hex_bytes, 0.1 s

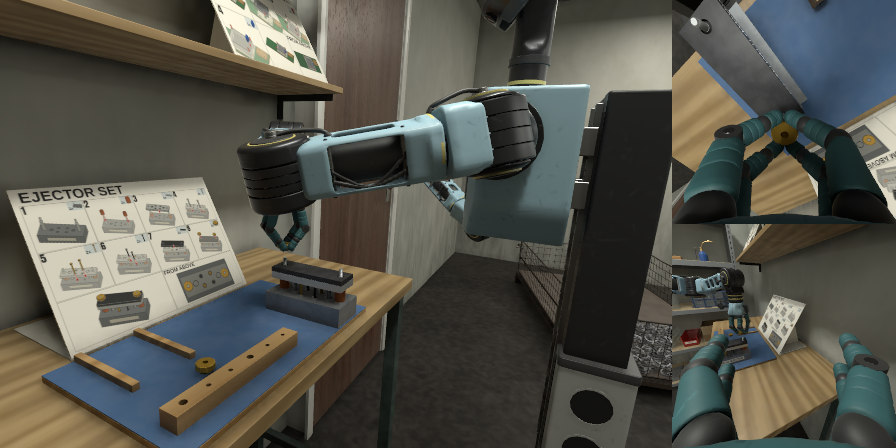R 109 69 1185, -82 7 -56, -56 -2 83, 112, tips 19 -66 131, 19 66 131, -19 66 131, -19 -66 131. L -101 213 803, 0 100 0, -91 0 -41, 0, tips 19 8 130, 19 -8 131, -19 -7 131, -19 10 131. Base. Camera 1226, 1 20 98, 100 -4 0

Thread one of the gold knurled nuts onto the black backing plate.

8008008008008008000008008008008008008008008008008008008007FC7FD80C8157F178CFFF800800800800800800800800800800800800800800800
